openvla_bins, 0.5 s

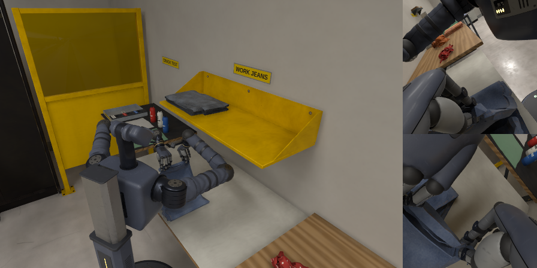R -104 171 1614, 21 91 36, -56 -19 81, 3, tips 16 33 124, 21 49 125, 5 51 126, -13 47 122, -28 49 110. L -234 211 1531, 3 99 13, -54 -9 83, 0, tips 12 -36 125, 21 -48 125, 2 -52 127, -12 -49 122, -28 -50 110. Base. Camera 1832, 1 -89 -45

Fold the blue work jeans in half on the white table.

106 141 176 117 130 130 0 128 128 128 128 128 128 128 128 128 128 128 128 128 128 128 106 141 177 124 130 121 0 126 141 136 129 121 131 128 126 130 128 128 128 128 128 128 128 128 128
